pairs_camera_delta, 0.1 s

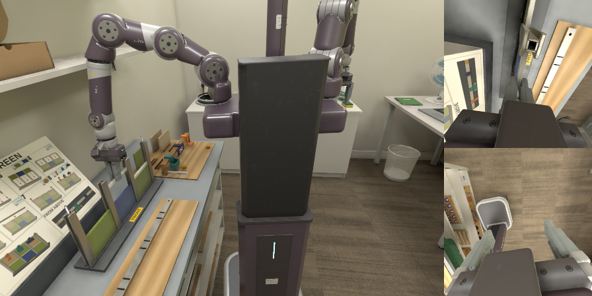R 519 -216 1102, 5 88 47, 100 -4 -3, 94. L -391 106 884, 4 92 38, 98 3 -17, 8. Base. Camera 683, -5 -88 -47

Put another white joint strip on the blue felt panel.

R: position x=-1 y=+0 z=+0 | L: position x=+3 y=+41 z=+21 rotation rx=+0.0 ry=-0.1 rz=+0.2 grip=-1 | base forward=+0 left=+0 turn_left=+0.0
